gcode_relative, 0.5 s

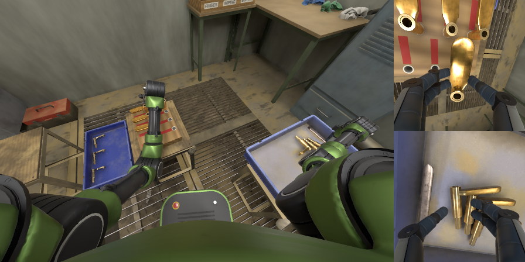R 413 -832 554, -8 1 -100, -67 74 7, 40, tips 0 -29 145, 12 28 147, -12 28 146. L 686 187 700, 26 10 -96, 90 34 28, 28, tips 0 23 145, 12 -23 146, -12 -22 146. Base. Head -4 58. Camera 103 -7 1283, 53 -4 -85, -7 -100 0

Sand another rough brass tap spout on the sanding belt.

T1 G91 G1 X0.0 Y0.0 Z0.0 A0.0 B0.0 C0.0 S39.9
T2 G91 G1 X0.1 Y0.5 Z-0.2 A0.0 B0.0 C0.0 S13.3
T2 M100 (middle) 0.0 -0.7 0.9
